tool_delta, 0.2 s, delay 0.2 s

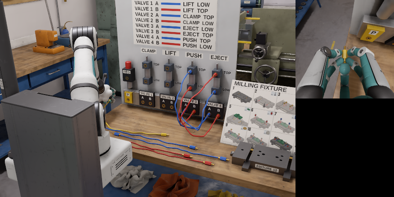R -242 723 1764, 19 71 68, 42 56 -71, 21, tips 0 -24 147, 24 -8 147, 6 8 145, 12 -17 93, -10 -3 145. Base. Camera 799, -1 38 93, 100 3 0

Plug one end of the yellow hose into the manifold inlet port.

R558532519493514518485t500500500i500500500m491493493r500500501l510506493
